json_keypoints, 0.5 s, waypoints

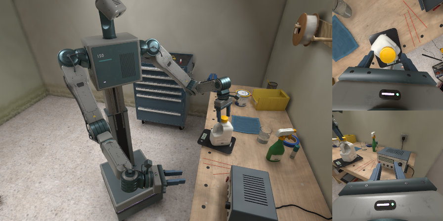R 794 13 1090, 32 94 -15, 94 -31 12, 36. L 569 469 1089, 22 4 -98, 18 -98 0, 78. Camera 1218 -298 1768, -72 41 -55, 50 87 0
{"right": {"points": [755.3, -99.6, 1107.3, 767.6, 21.2, 1086.4, 820.2, 4.1, 1092.9]}, "left": {"points": [542.7, 464.6, 1206.2, 577.4, 421.0, 1089.2, 559.7, 517.6, 1089.1]}}

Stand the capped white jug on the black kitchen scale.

{"right": {"points": [755.3, -99.7, 1107.2, 767.5, 21.1, 1086.4, 820.2, 4.1, 1093.0]}, "left": {"points": [516.7, 452.5, 1263.8, 566.0, 416.1, 1149.6, 548.1, 512.5, 1153.3]}}
